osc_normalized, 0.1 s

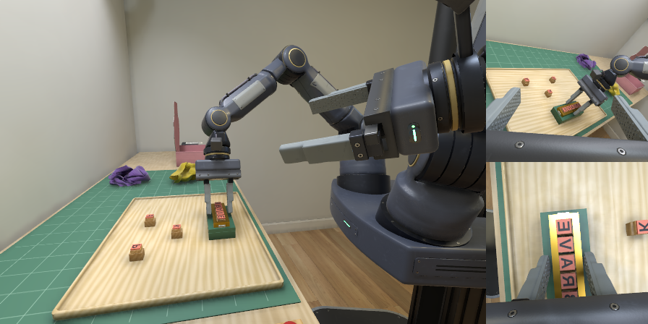R 502 94 50, -9 36 -93, 97 25 1, 41. L 346 338 268, 82 -53 -23, -40 -81 44, 110. Camera 405 641 285, 7 -98 -21, -100 -7 0

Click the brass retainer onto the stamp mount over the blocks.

[0.000, 0.000, 0.000, 0.000, 0.000, 0.000, -0.01, 0.000, 0.000, 0.000, 0.000, 0.000, 0.000, -1.00]
